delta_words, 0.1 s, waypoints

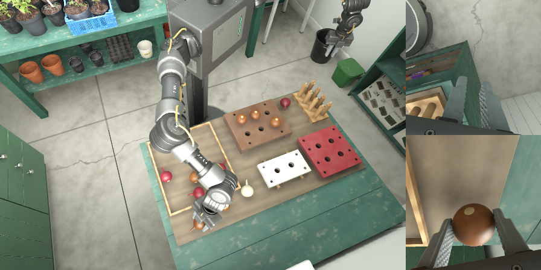R -12 1008 157, -25 94 -21, 64 0 -77, 51. L 653 900 966, 0 100 0, 99 0 -14, 19. Base. Camera 1068, 0 88 48, 100 0 0

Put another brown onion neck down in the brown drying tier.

R right 29 up 49 away 44 tipaway 6 tipright 7 close 7 L away 1 tipaway 0 B500500501
